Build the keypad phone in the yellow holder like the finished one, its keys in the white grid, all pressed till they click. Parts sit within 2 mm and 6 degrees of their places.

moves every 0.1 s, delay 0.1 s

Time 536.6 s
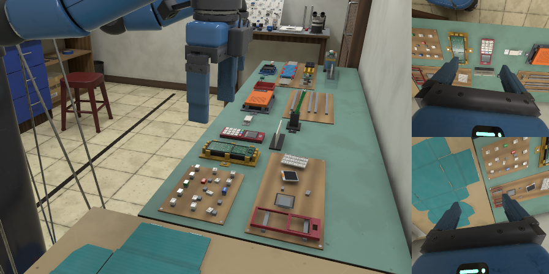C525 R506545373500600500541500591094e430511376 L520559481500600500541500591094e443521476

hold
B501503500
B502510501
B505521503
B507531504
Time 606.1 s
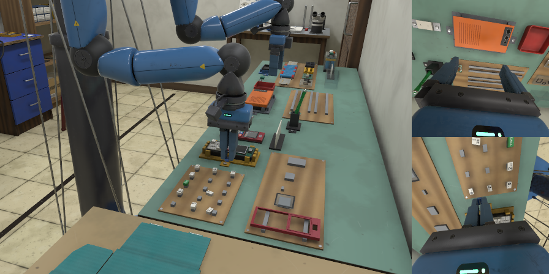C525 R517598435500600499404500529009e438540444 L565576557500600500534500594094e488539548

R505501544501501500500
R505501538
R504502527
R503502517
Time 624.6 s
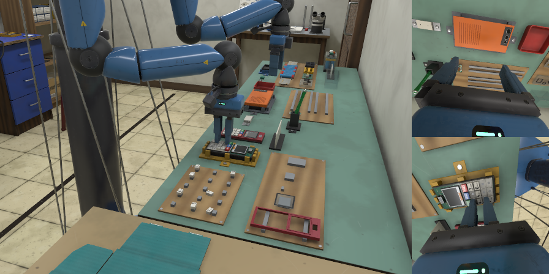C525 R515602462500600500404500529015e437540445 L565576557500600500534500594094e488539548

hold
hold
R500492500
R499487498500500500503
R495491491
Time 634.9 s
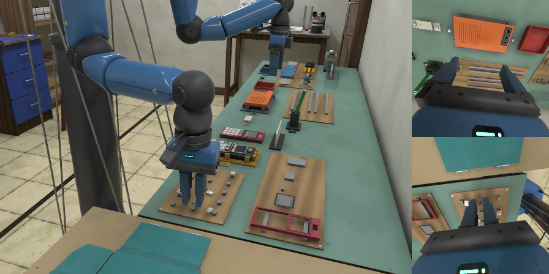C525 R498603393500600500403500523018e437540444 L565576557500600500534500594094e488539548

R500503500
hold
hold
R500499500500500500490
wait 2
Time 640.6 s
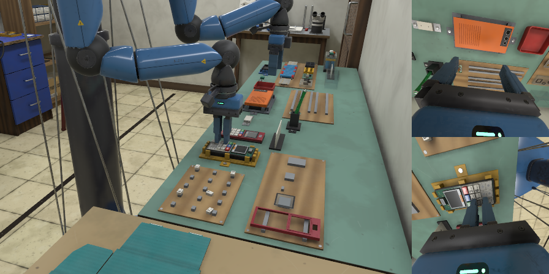C525 R515601461501600499405501530014e437540445 L564576557500600500534500594094e488539548

hold
hold
R500500500
R499491498501500501504
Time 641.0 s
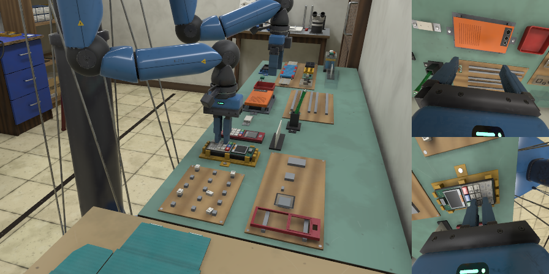C525 R515601461501600499405501531014e436540445 L564576557500600500534500594094e488539548

R495490491
R489495482
R481498470
R475499461
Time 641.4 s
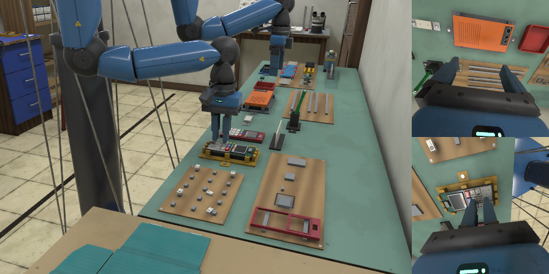C525 R513599457500600500405500530018e433540444 L565577557500600500534500594094e488539548

R474501459
R477502462
R483503472
R490504482
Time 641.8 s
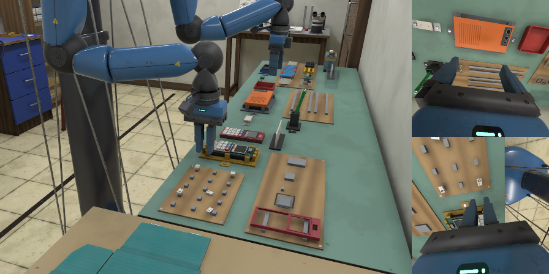C525 R502599439500600501405500531018e422539446 L564576557500600500534500594094e488539548

R495504490
R496503495
R498501497
hold
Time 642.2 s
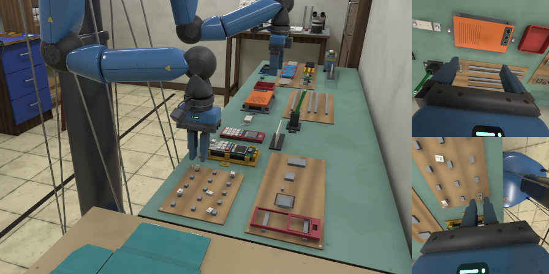C525 R499600434500600500405500531018e420539448 L565576557500600500534500594094e488539548

R500500500
hold
hold
R500506500500501500500
R500512500
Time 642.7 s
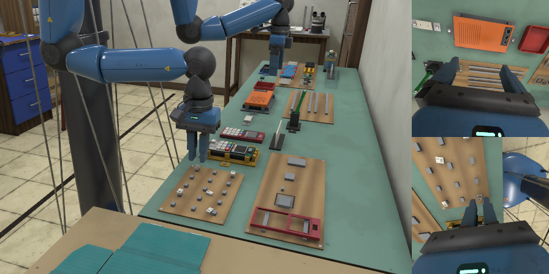C525 R499600434500600500405500531018e420539448 L565576557500600500534500594094e488539548

R501511500500501500500
R500507500
hold
hold
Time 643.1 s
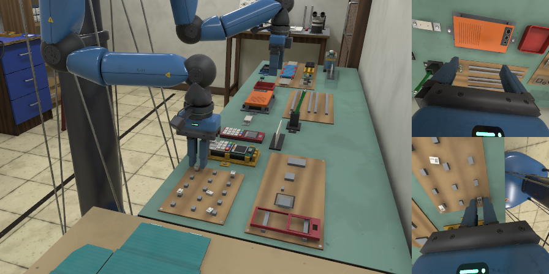C525 R499605434500600500405500532018e421539448 L565576557500600500534500594094e488539548

R500500501500500500482
hold
hold
hold
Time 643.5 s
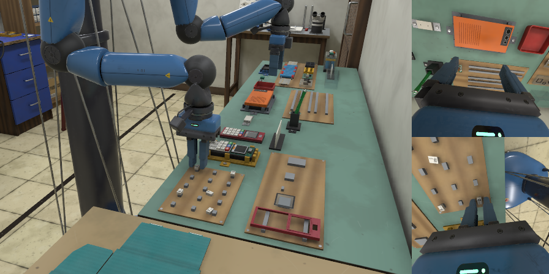C525 R499605434500600500405500532011e421539447 L565576557500600500534500594094e488539548

hold
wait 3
R500492500
R500485501500502500500
R502485505500513500500
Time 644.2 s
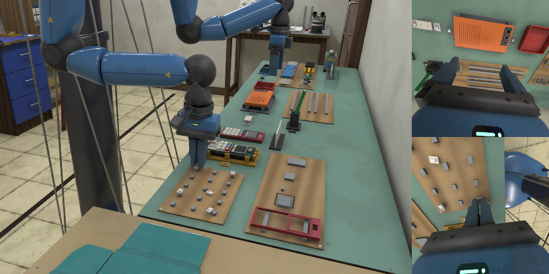C525 R499604434500600500405500532009e421539448 L565576557500600500534500594094e488539548

R503489510500525500500
R504493512500537500500
R505497512500546500500
R505499511500549500500
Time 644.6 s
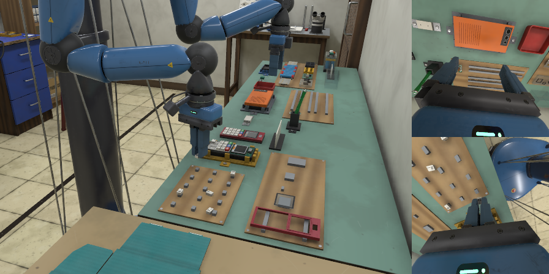C525 R500598437500600500423500564009e421539446 L565576557500600500534500594094e488539548

R504499511500550500500
R504499511501551500500
R504500510501551499500
R504500510500550500500
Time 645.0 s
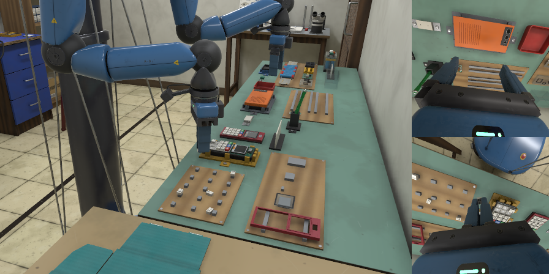C525 R502598442500600500488500599009e422539445 L565576557500600500534500594094e488539548

R503500510500550500500
R503500510500551500500
R504500511500551500500
R504500511500550500500
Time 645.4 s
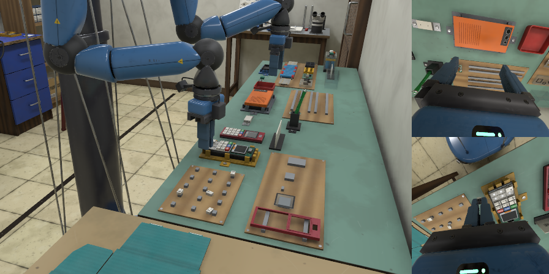C525 R504598447500600500561500579009e424539444 L565576557500600500534500594094e488539548

R504500511500550499500
R505500511500550499500
R505500512501548500500
R504501511501538500500
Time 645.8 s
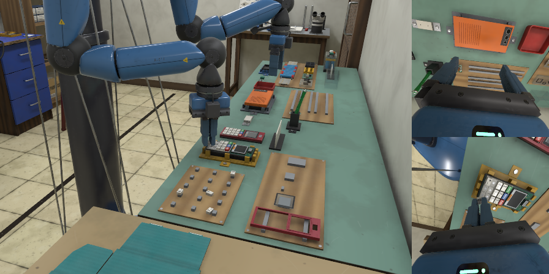C525 R506598452500600499599500514009e426540444 L565576557500600500534500594094e488539548

R503502510500525500500
R503502508500514500500
R502502506500507500500
hold
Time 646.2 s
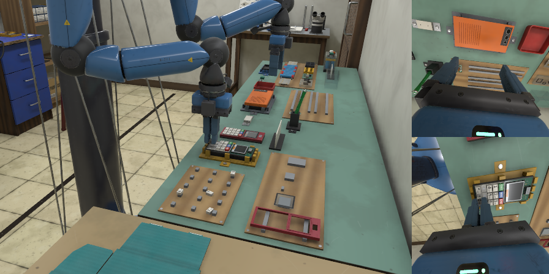C525 R507599457500600500596500472009e428540443 L565576557500600500534500594094e488539548

hold
hold
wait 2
R500504500
R500509499
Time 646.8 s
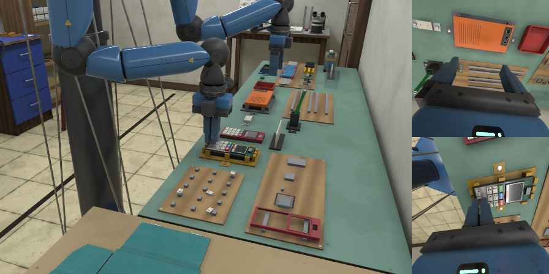C525 R507599457500600500595500470009e429540443 L565576557500600500534500594094e488539548

R500511499
R499511500
R499511500
hold
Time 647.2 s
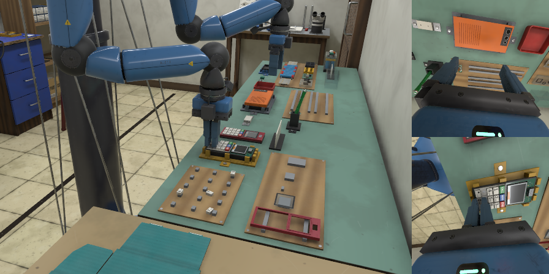C525 R507602457500600500595500470009e429540443 L564576557500600500534500594094e488539548

hold
R499505500
R499501500500500500510
R499500500500500500506
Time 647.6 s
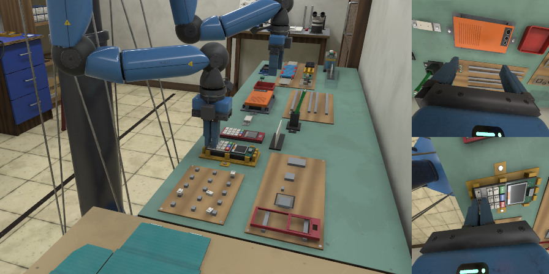C525 R507602457500600500595500470009e429540443 L564577557500600500534500594094e488539548

hold
R500500500
hold
hold
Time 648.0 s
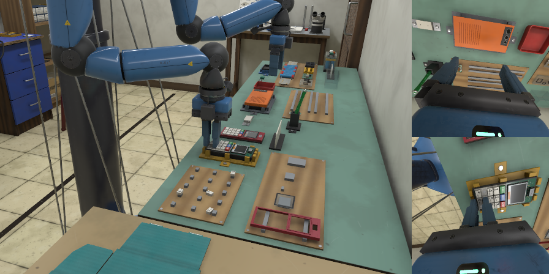C525 R507602457500600500595500470015e428540443 L565576557500600500534500594094e488539548

hold
hold
R500493500
R500487498500498500503
R499491490500492500500
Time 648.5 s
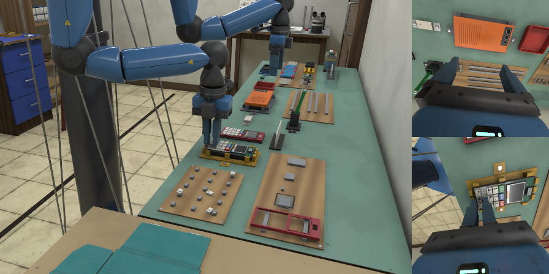C525 R507600457500600500595500470015e428540443 L565576557500600500534500594094e488539548

R499497480500485500500
R499499467500476500500
R499500456500467500500
R499500451499463500500
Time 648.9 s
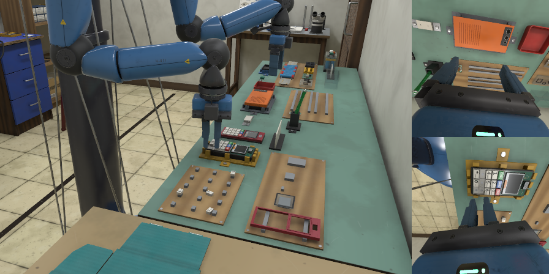C525 R507598446500600501600500499018e427540444 L565576557500600500534500594094e488539548

R499500450499462500500
R499500450499461500500
R499500450499462500500
R499502453499466501500
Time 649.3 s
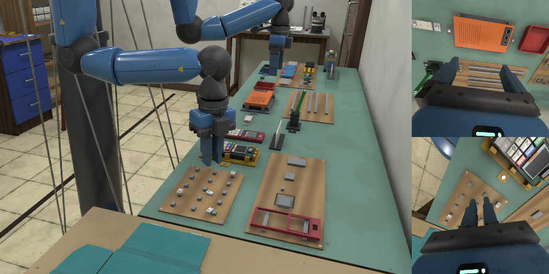C525 R507598424501600501584499555018e430540447 L565576557500600500534500594094e488539548

R499505457499471501500
R500507470499482500500
R500507482499492500500
R500506490499497500500
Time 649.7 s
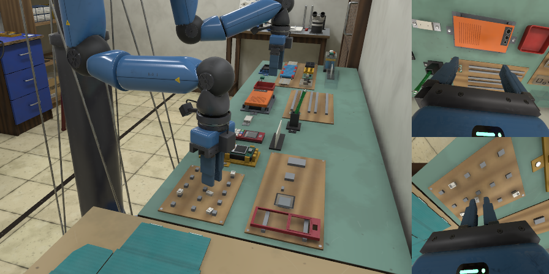C525 R507601408500600500559500581018e436540445 L565576557500600500534500594094e488539548

R500504495
R500501499500500500500
R500500500
hold
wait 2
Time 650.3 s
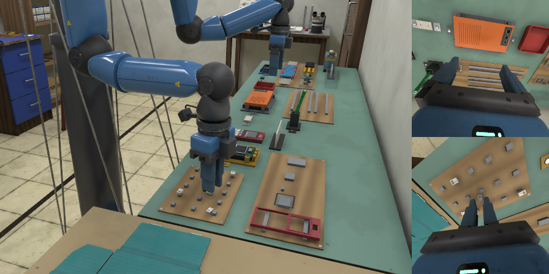C525 R507602406500600500558500582018e437540444 L565576557500600500534500594094e488539548

R500506500500499500500
R500511499500498500500
R501510499500498500500
R500506500
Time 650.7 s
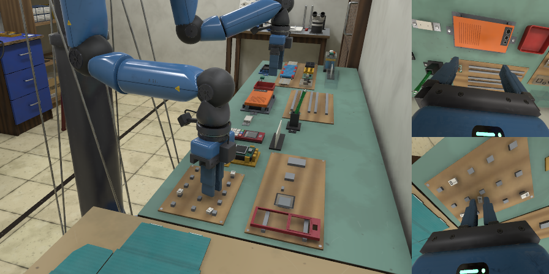C525 R507605406500600500556500583018e438540444 L565576557500600500534500594094e488539548

R500503500
hold
hold
R500499500500500500483
hold
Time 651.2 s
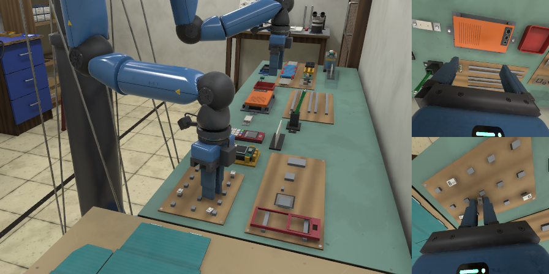C525 R508607405500600500556500583018e438540444 L565576557500600500534500594094e488539548

R500500500
hold
hold
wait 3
R500492500
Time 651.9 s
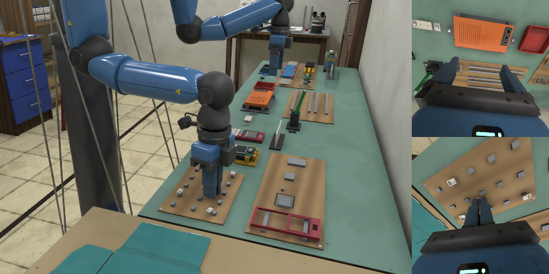C525 R508607405500600500556500583009e438540444 L565576557500600500534500594094e488539548

R500485502500501500500
R500484507500503500500
R499486515500507500500
R499489528500519500500
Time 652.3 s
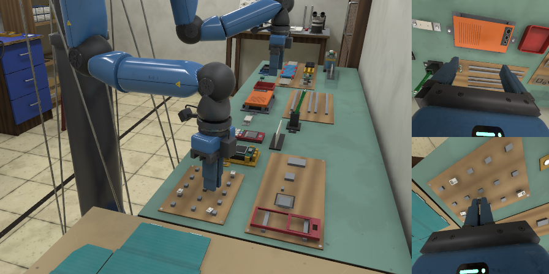C525 R508602407500600500558500582009e437540444 L565576557500600500534500594094e488539548

R500493539500531500500
R500496545500537500500
R500499546501540500500
R499500546501542499500
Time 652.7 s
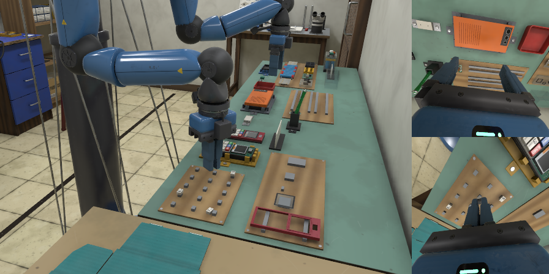C525 R507598423500600499586501551009e431540446 L565576557500600500534500594094e488539548

R500500545501542499500
R500501543501538500500
R500502540501532500500
R500503530500522500500
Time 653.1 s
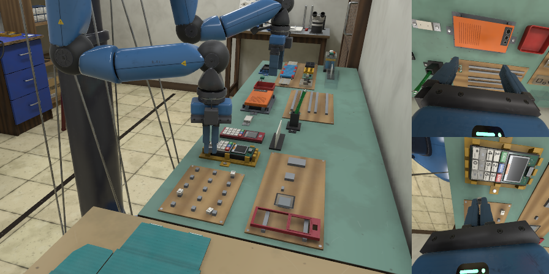C525 R506598442500600500600500492009e427540445 L565576557500600500534500594094e488539548

R500503520500511500500
R500502511501504500500
R500501506501502500500
hold
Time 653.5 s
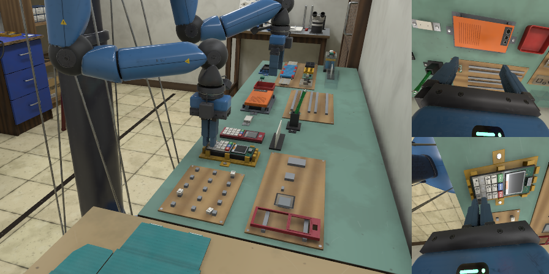C525 R506599452500600500596500471009e427540444 L565576557500600500534500594094e488539548

R500500501
hold
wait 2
R500504500
R500509500
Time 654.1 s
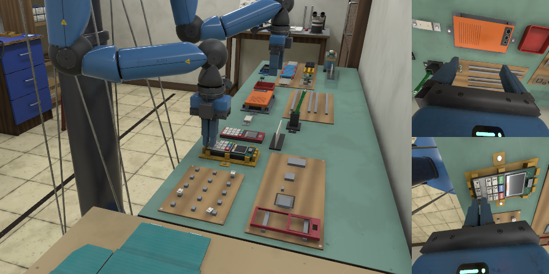C525 R506599453500600500595500470009e427540444 L565576557500600500534500594094e488539548

R500511501
R500511500
R500512500
hold
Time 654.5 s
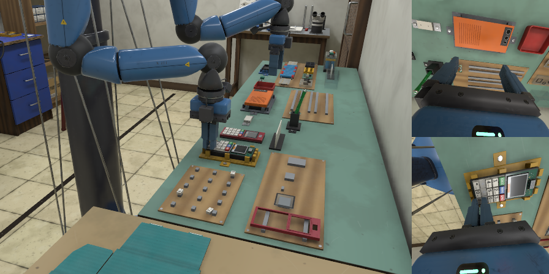C525 R506602453500600500595500470009e427540444 L564576557500600500534500594094e488539548

hold
hold
hold
hold
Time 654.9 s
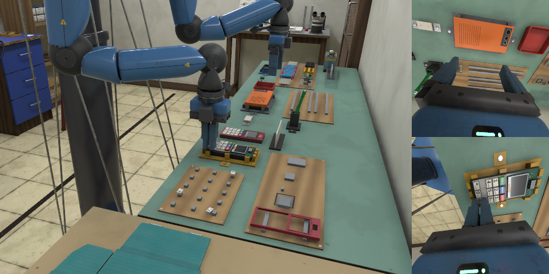C525 R506602453500600500595500470009e427540444 L564576557500600500534500594094e488539548

R500505500
R500501500500501500510
R500500500500500500506
hold
hold
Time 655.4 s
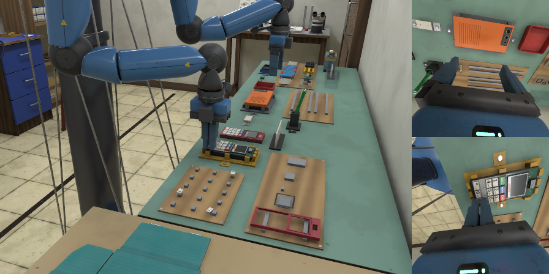C525 R506602453500600500595500470009e427540444 L565577557500600500534500594094e488539548

hold
hold
hold
R500493500
